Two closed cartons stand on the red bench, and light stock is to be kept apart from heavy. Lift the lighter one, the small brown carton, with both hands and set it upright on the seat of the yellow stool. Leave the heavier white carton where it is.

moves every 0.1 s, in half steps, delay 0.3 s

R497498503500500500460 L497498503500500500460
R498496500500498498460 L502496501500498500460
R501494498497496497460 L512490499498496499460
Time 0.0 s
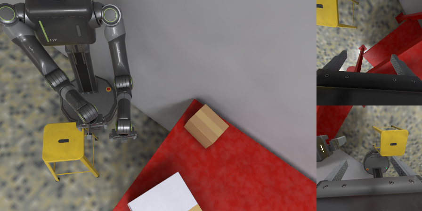C566 R456807347500600500401500484110e411779399 L494831341500600500599500516110e491799411

R508488492494492493500 L527482494493490497500
R517480486493488487460 L545474490491484496500
R524474480490484484460 L567464487490478494460
R529470475487480480460 L581456485488472494460
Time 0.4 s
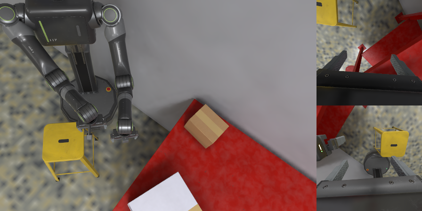C566 R457806346502600499402502482100e411778399 L496830341500600499598500518104e492798411

R532466472487478478460 L588448488487470495460
R534462471484478477460 L589444494487468495460
R532462472482478477465 L588442498488468494460
R533460474482478477500 L586438500488468494469
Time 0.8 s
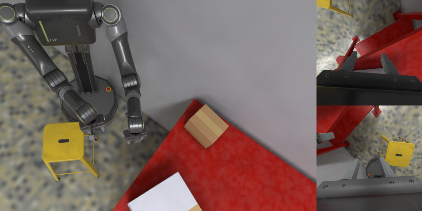C566 R464800340515598492406512468043e411776397 L513822337505599491593498537053e500793411

R533460476482480477500 L583438505489466496500
R531460476482482477500 L584436509491466498500
R531460476480482478500 L583436514491466498500
R532460478480482478500 L580434516489466498500
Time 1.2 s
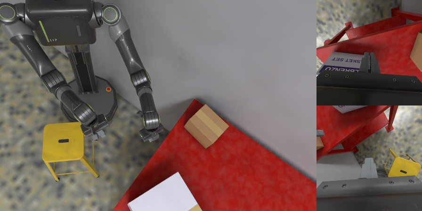C566 R472792333534593484416522451000e409772393 L533810336512598484581500559000e512785411

R532458480481484480500 L579434521489466498500
R530456481479486480500 L577432523490466500500
R528458481479486478500 L574432526488466501500
R528460481479488478500 L572432526487466499500
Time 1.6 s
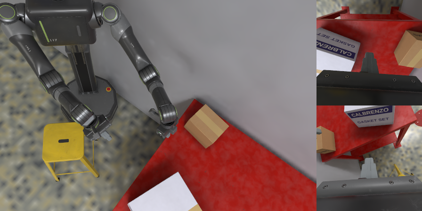C566 R480784328551583478428527436000e408769391 L552796338517597481563504578000e523775413

R527458483479490480500 L570432527488466501500
R525458486479490482500 L568434529486466501500
R524458486481492482500 L566434530484468502500
R522460489481492480500 L565434530482468502500
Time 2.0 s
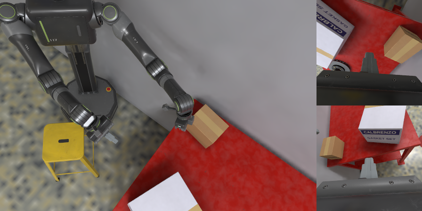C566 R488775322565570471439526425000e408767390 L570781343522595478540512591000e531764415

R522460489479494482500 L561434533482468500500
R520460487479496482500 L559436533482470500500
R518458490479496482500 L559436533480470503500
R516460490482498484500 L557436534480470501500
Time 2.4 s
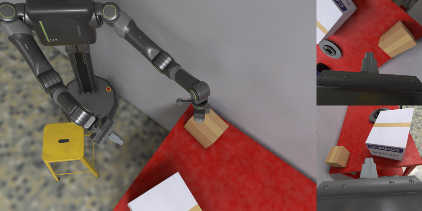C566 R494766318576555466447522418000e408764389 L585767349526592472515524596000e538753419

R517460492482498484500 L553436535478472501500
R515460492480500484500 L554436537476472502500
R513460493482500484500 L552438537476472502500
R513460495482500484500 L550438538476474502500
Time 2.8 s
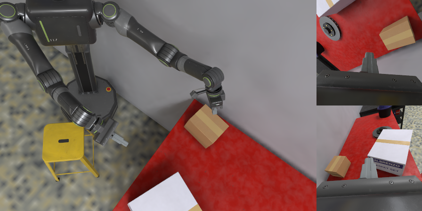C566 R500757315583540461452516414000e408762389 L599753355532588465493539592000e542744424

R509462496482502484500 L548440538476474502500
R510462498482504486500 L546440539474474502500
R508462498482506486500 L544440539473476500500
R506462499484506485500 L542440540473478500500
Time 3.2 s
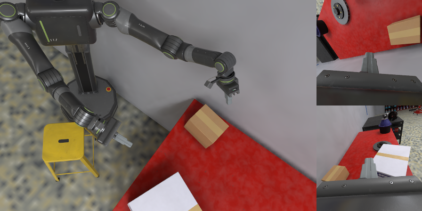C566 R504749312587524456453509412000e409760389 L612739363538582457474554580000e546735430

R504468499487504489500 L537446537476480502500
R502472501488504491500 L528456532478482501500
R499480502490504492500 L516468523484486500500
R497486505495504495500 L510480516492492500500
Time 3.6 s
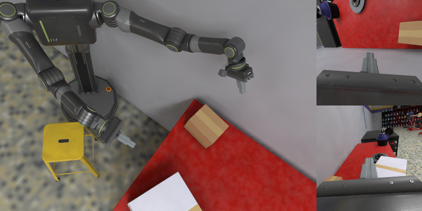C566 R507741310587509451450503413000e410759389 L623727371546573449460568561000e548728435

R496490507497502497500 L502488510496496499500
hold
R492498508
hold
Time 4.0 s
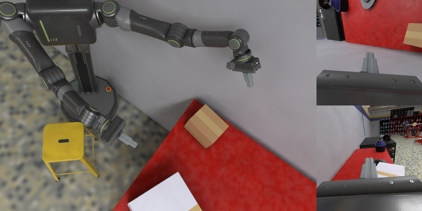C566 R508737309585502448448500415000e412757390 L628721374550568446454573550000e549723438

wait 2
L493500506
R494502508 L493506506
R494512508e502502500 L493514504e496510493
R494524508e501516498 L493524504e494518491
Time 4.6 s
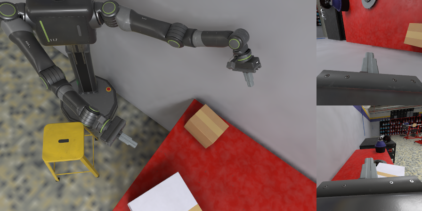C566 R508737309585501448448500415000e412757390 L628720375550567446454574550000e549724438

R494532508e501526498 L493532504e494528491
R494538508e502530500 L493540504e497538495
R494546508e502534500 L493548506e502548500
R494542508e502532500 L493544506e500542498
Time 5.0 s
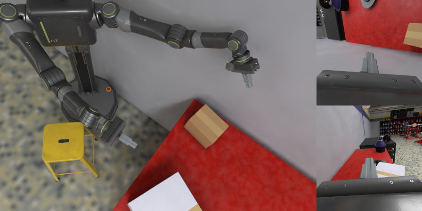C566 R508741309585501448448500415000e412760390 L628724375550567446454574550000e549727438

R494536510e502528500 L493538506e496534493
R492534510e502528500 L493536506e496532493
R492534508e502526500 L493534506e496530493
R492532508e501524498 L493532506e494528493
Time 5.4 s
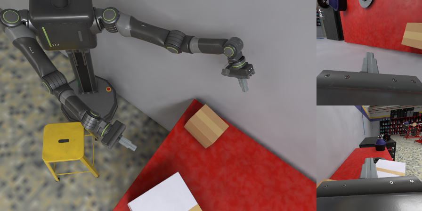C566 R508751309585501448448500415000e412770390 L628734374550567446455574550000e550738439

R494532508e501524498 L493532504e494530493
R494530508e501522498 L495530503e494526491
R494528508e502522500 L495532505e494528493
R494530508e502524500 L493534506e496530493
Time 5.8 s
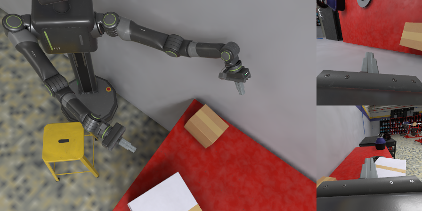C566 R508759309585501448448500415000e412778390 L628742375550567446455574550000e550746439

R494534508e502528500 L493536506e496532493
R494532508e502528500 L493534504e494530491
R494536508e502530500 L495536503e494532493
R494534508e502528500 L495536503e496532493
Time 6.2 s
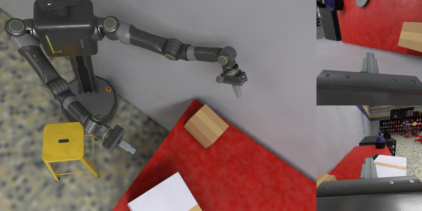C566 R508767309585501448448500415000e412785390 L628750375550567446454574550000e550754439

R494532508e502526500 L493534506e496530493
R494532510e502528500 L493534506e496532493
R494536508e502528500 L495536505e497532495
R494532508e502526500 L495532503e496530493
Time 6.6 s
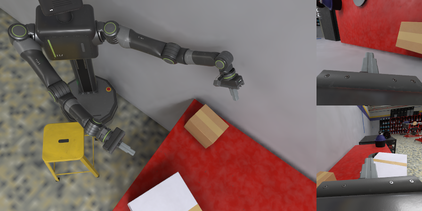C566 R508775309585501448448500415000e412794390 L628758374550567446455574550000e550762439

R494530508e501524498 L495530503e496528493
R494528508e502522500 L493530504e496528493
R494528508e501522498 L493530506e494526493
R494530508e501524498 L495532505e494528493
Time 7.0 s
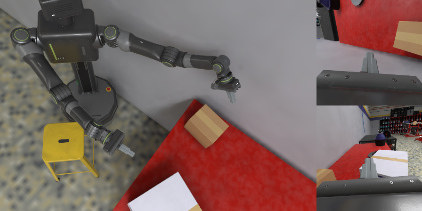C566 R508783309585501448448500415000e412802390 L628766375550567446455574550000e550770439

R494530508e501524498 L495532503e494528493
R494526508e501522498 L495526503e494524491
R496518507e501516498 L493518504e491512488
L493508504e491504488
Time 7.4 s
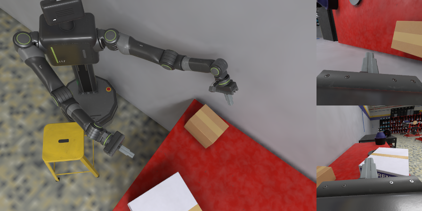C566 R508790309586501448448500414000e412809390 L628773375550567446454574550000e550777439

R493498506
hold
hold
hold
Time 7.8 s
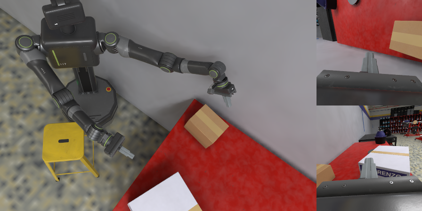C566 R508795309585501448448500415000e412814390 L628778375550567446454574550000e549781438

hold
R494502508 L495502503
R494508508e502504500 L493510504e497508495
R494518508e502514500 L493520506e497518495
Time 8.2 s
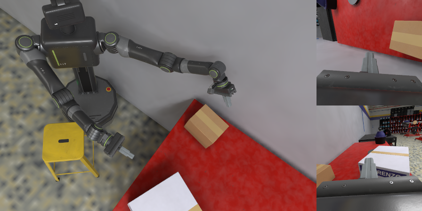C566 R508795309585501448448500415000e412814390 L628778375550567446454574550000e549781438

R496528507e502522500 L495530505e497526495
R495536505e502528500 L495536503e497534497
R496544507e502534500 L495544503e500546498
R494546508e502538500 L495546505e502548500
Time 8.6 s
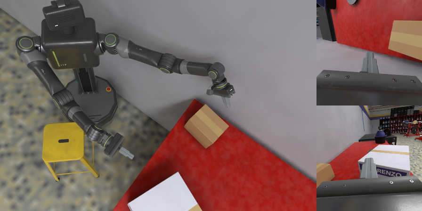C566 R508798309585501448448500415000e412817390 L628781375550567446454574550000e549784438

R494536508e502532500 L495538505e497538497
R494532508e502528500 L495534503e496532493
R494532508e502526500 L493532504e496530493
R493532506e502526500 L493532504e497530495
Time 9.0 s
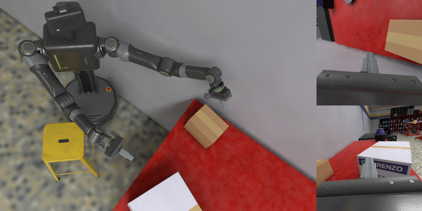C566 R508808309585501448448500415000e412826390 L628792375550567446455574550000e550794439

R495532505e502524500 L495532503e497530495
R495530505e502524500 L495530505e496528493
R496534507e502528500 L495534505e497532495
R494532508e502528500 L495534503e496532493
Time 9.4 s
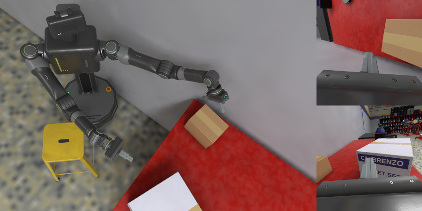C566 R508816309585501448448500415000e412834390 L628799375550567446455574550000e550802439

R494530508e502526500 L495532503e496530493
R496528507e501524498 L495530503e494528493
R495534505e502528500 L495534503e497532495
R493534506e502528500 L495536503e497534495
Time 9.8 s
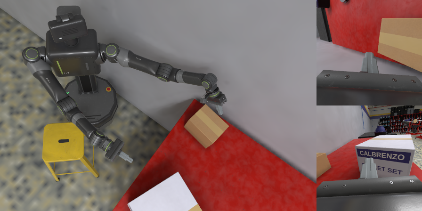C566 R508824310585501448448500415000e412841390 L628807375550567446454574550000e550809439

R495532505e502528500 L495534503e497532495
R496534507e502530500 L495536505e497534495
R494536508e502532500 L495536503e497536495
R496530507e502526500 L497530503e496528493
